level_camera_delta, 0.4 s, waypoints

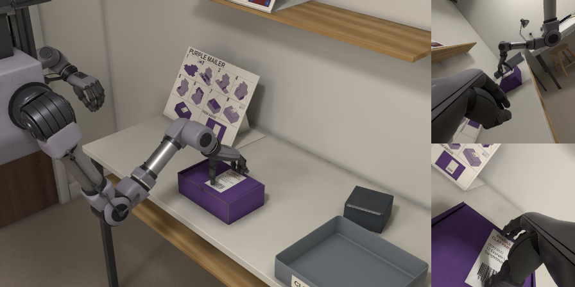R 12 1013 1570, 4 100 3, 74 -5 67, 83, tips 15 -3 124, 25 96 126, 5 96 125, -15 96 122, -38 95 107. L -451 918 1870, 34 91 -22, -76 40 51, 3, tips 15 -38 124, 21 -56 125, 5 -56 126, -12 -56 122, -30 -57 109. Base. Camera 1872, -1 50 87, 100 2 0

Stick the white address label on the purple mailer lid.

R500512500500500500500t500500500i500501500m500500500r500500500l500499501 L500500500t500500500i500500500m500500500r500500500l500500500
